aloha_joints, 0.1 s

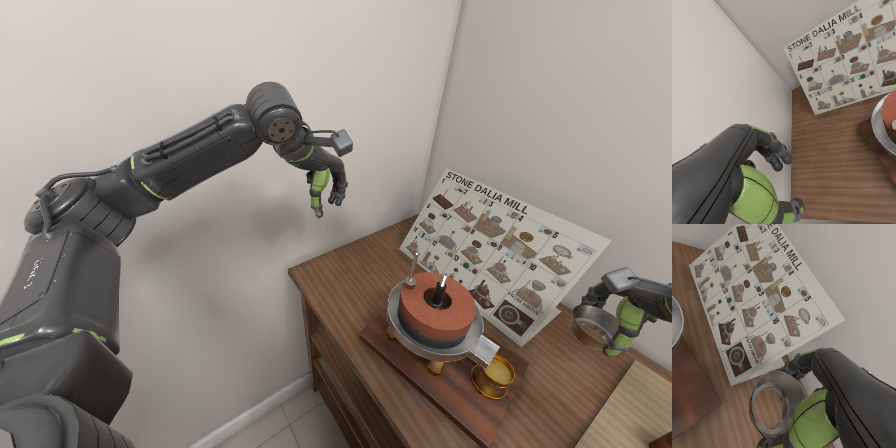R joints 67 49 -57 101 54 -78 38, 562 -231 204, 0 0 -100, 99 12 0, 74, tips 15 3 125, 24 93 126, 6 91 125, -10 43 56, -22 42 51. L joints 93 60 -69 105 75 -84 38, 516 279 327, -1 1 -100, -100 10 1, 40, tips 15 -19 125, 24 -74 125, 6 -74 125, -10 -40 66, -22 -39 59. Torso joints 457. Base. Head 28 36. Camera 101 41 622, 72 38 -58, 47 -89 0
[1.623, 1.055, -1.207, 1.837, 1.302, -1.458, 0.657, 0.41, 0.015, -0.019, 0.125, 0.024, -0.074, 0.125, 0.006, -0.074, 0.125, -0.010, -0.040, 0.066, -0.022, -0.039, 0.059, 1.163, 0.852, -0.994, 1.768, 0.944, -1.359, 0.669, 0.77, 0.015, 0.003, 0.125, 0.024, 0.093, 0.126, 0.006, 0.091, 0.125, -0.010, 0.043, 0.056, -0.022, 0.042, 0.051, 0.457, 0.000, 0.000, 0.000, 0.484, 0.621]

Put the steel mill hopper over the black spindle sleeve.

[1.626, 1.055, -1.205, 1.836, 1.304, -1.461, 0.656, 0.41, 0.015, -0.019, 0.124, 0.024, -0.074, 0.125, 0.006, -0.074, 0.125, -0.010, -0.040, 0.066, -0.021, -0.039, 0.059, 1.251, 0.744, -1.032, 1.791, 0.931, -1.467, 0.772, 0.61, 0.015, 0.026, 0.124, 0.023, 0.084, 0.127, 0.006, 0.076, 0.123, -0.010, 0.043, 0.056, -0.021, 0.042, 0.051, 0.456, 0.000, 0.000, 0.000, 0.484, 0.621]
